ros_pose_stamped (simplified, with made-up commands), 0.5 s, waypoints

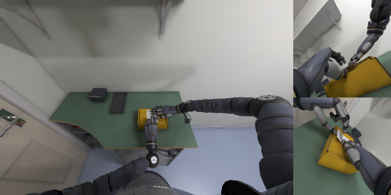R 513 -147 876, 5 23 -97, 20 95 24, 31, tips 55 104 75, 27 145 95, 4 155 97, -18 147 95, -41 125 83. L 456 -59 944, 90 -3 -42, -42 1 -91, 18, tips 15 -29 124, 24 -61 125, 6 -62 126, -10 -41 65, -22 -40 58. Base. Head -2 47. Camera 129 -3 1523, 68 -3 -73, -4 -100 0
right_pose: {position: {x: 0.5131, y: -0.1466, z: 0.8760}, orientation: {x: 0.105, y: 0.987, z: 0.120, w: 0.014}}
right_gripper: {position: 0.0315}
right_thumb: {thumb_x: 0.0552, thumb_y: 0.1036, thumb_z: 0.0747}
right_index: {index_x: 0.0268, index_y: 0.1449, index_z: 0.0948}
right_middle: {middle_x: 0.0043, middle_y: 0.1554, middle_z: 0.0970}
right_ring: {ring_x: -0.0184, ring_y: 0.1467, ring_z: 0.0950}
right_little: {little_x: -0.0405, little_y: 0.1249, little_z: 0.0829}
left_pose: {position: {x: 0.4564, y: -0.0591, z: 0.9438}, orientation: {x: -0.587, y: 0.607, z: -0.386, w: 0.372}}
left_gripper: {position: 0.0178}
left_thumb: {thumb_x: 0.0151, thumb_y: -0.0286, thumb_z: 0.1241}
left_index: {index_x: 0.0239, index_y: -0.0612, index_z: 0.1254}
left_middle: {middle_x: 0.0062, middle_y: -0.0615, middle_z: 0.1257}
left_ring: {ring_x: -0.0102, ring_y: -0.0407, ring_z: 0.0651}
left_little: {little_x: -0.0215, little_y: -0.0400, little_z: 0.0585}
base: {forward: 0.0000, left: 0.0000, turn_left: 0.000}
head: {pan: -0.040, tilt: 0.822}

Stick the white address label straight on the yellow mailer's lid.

right_pose: {position: {x: 0.5118, y: -0.1483, z: 0.8702}, orientation: {x: 0.105, y: 0.989, z: 0.105, w: 0.010}}
right_gripper: {position: 0.0161}
right_index: {index_x: 0.0265, index_y: 0.1392, index_z: 0.1011}
right_middle: {middle_x: 0.0030, middle_y: 0.1500, middle_z: 0.1049}
right_ring: {ring_x: -0.0170, ring_y: 0.1438, ring_z: 0.0991}
right_little: {little_x: -0.0406, little_y: 0.1250, little_z: 0.0829}
left_pose: {position: {x: 0.4192, y: -0.0409, z: 0.9505}, orientation: {x: -0.587, y: 0.607, z: -0.386, w: 0.372}}
left_gripper: {position: 0.0648}
left_thumb: {thumb_x: 0.0157, thumb_y: -0.0014, thumb_z: 0.1231}
left_index: {index_x: 0.0239, index_y: -0.0840, index_z: 0.1254}
left_middle: {middle_x: 0.0062, middle_y: -0.0838, middle_z: 0.1257}
left_ring: {ring_x: -0.0103, ring_y: -0.0402, ring_z: 0.0656}
left_little: {little_x: -0.0216, little_y: -0.0390, little_z: 0.0592}
